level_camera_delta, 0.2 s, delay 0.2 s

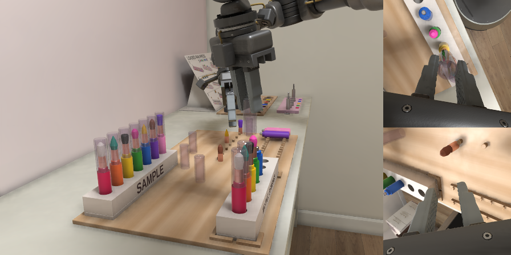R 103 204 905, 0 80 -61, 12 60 79, 28. L 97 104 587, 18 98 10, 50 0 -87, 23. Base. Camera 315, -1 24 97, 100 4 0

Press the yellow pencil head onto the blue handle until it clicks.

R494509553512520471500 L500500500500500500497 B500500500
